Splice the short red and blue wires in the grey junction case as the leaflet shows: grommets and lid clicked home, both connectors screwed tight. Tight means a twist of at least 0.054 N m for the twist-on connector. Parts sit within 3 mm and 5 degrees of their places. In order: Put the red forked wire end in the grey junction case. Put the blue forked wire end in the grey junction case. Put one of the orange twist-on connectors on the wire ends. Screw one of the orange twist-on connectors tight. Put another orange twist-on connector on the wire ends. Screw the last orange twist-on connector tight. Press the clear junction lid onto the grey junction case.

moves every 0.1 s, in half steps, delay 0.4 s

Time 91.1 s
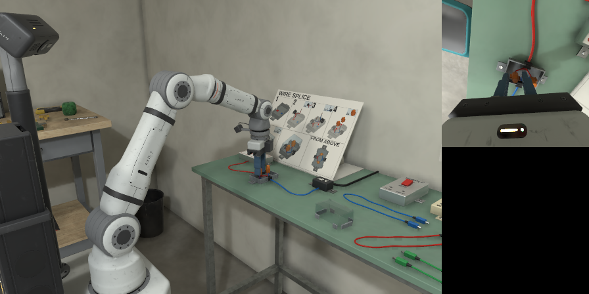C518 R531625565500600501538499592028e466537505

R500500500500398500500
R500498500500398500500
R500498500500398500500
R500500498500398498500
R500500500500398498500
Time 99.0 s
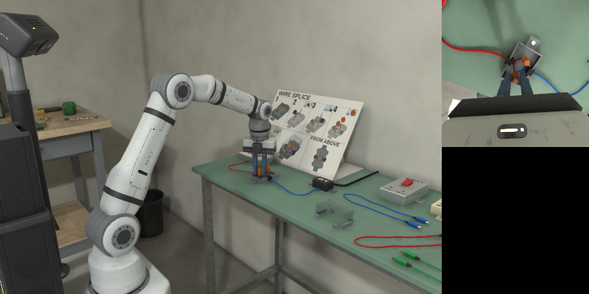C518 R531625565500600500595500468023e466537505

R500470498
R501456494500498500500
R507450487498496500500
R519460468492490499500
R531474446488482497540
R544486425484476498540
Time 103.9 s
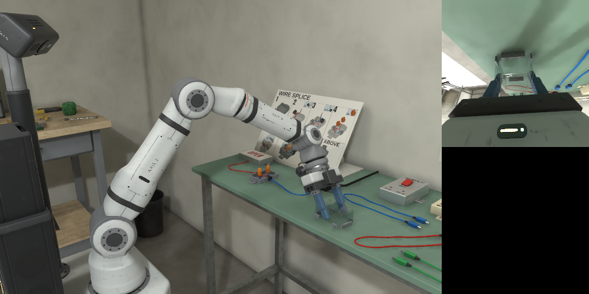C518 R578627488528583452585502553058e481540487

R500500500
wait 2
R500484500
R500466500
R498446500
R498436502500498500500
R492438515500492500500
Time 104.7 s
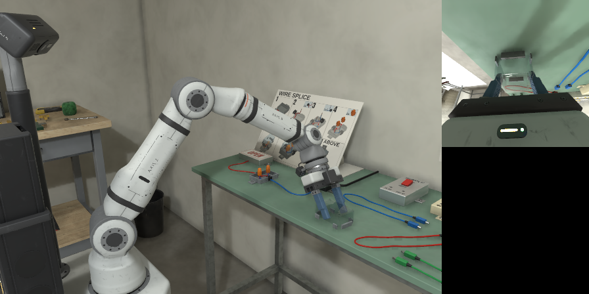C518 R578627488528583452585502553057e481540487

R483450532500482500500
R472468557500464500500
R460486581500450500500
R454494595500442500500
R452498602500438500500
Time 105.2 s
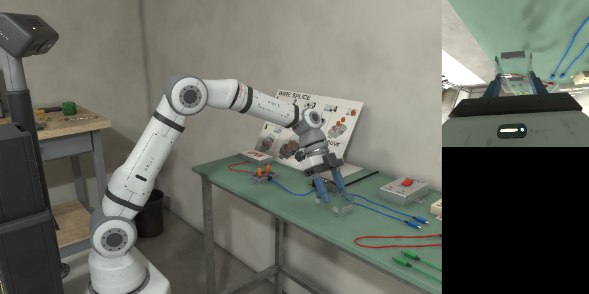C518 R577614490530583453583502555057e477536486

R449500604500438500500
R447500606502438502500
R447500606502438502500
R447500604502438502500
R445500606502438500500
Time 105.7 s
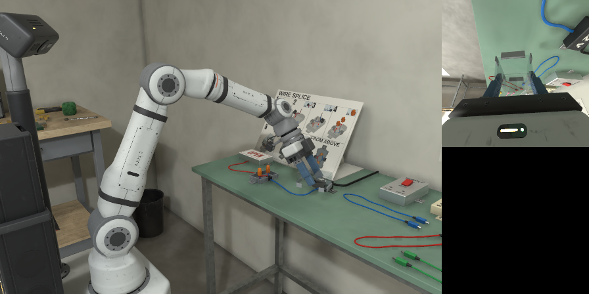C518 R567609512548583471549502587058e462529487

R445500606502436500500
R443500607500436502500
R444502602500438502500
R449508592502446500500
R458516577502456500500
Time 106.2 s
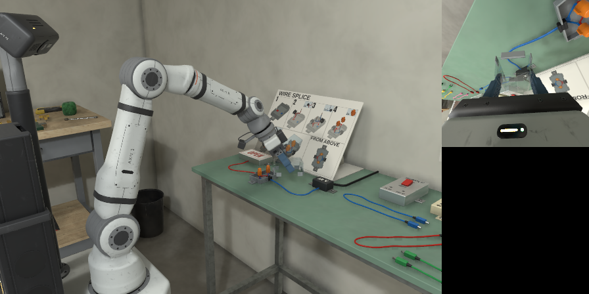C518 R552610541555583503493501600057e451526486

R473530549502470502500
R488542523500484502500
R497542506
R498534502
R500516500
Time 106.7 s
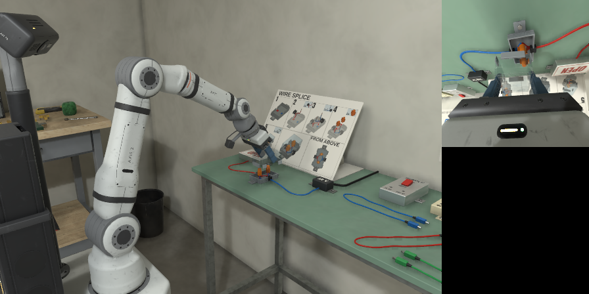C518 R538611566546583530444502583057e449526489

hold
hold
hold
hold
hold
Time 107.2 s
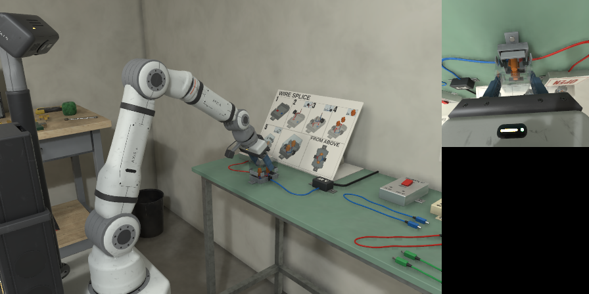C518 R536620570543584534438501578057e452527492

R500502500
R500506500502500498500
R500510498
R500510498502502498500
R500510500
R500510500500500500500
R500508500
hold
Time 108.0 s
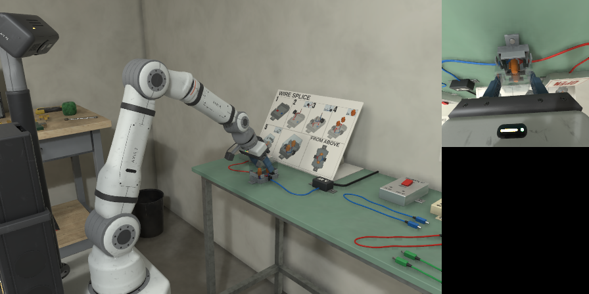C518 R536622569544583534438501579057e452527492

R500500500500500500500
hold
R500500500498500502500
hold
hold
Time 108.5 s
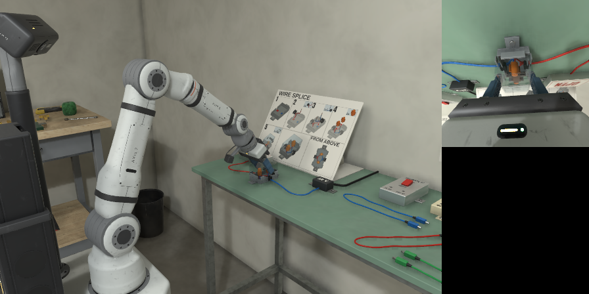C518 R536623569546582535438501579057e452528493

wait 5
R500502500
R500504502
hold
R500506502
hold
R500500500
